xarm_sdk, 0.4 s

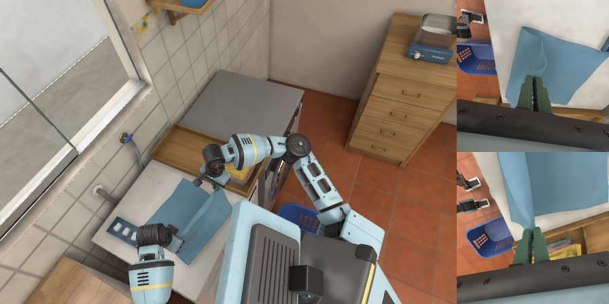R 573 -221 1022, 5 8 -100, 100 -7 4, 5. L 593 34 1023, 3 -25 -97, 100 -7 5, 4. Base. Camera 188 170 2023, 35 -46 -82, -87 -49 -10
right.set_servo_cartesian([573.2, -221.3, 1022.0, 177.6, -4.8, 86.2])
right.set_gripper_position(41)
left.set_servo_cartesian([593.4, 33.6, 1023.2, 177.2, 14.4, 85.4])
left.set_gripper_position(30)
base.move(0.0, 0.0, 0.0)

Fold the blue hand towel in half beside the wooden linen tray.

right.set_servo_cartesian([573.3, -221.4, 1021.3, 177.4, -4.6, 86.1])
right.set_gripper_position(53)
left.set_servo_cartesian([594.4, 34.0, 1021.8, 177.0, 14.4, 85.4])
left.set_gripper_position(42)
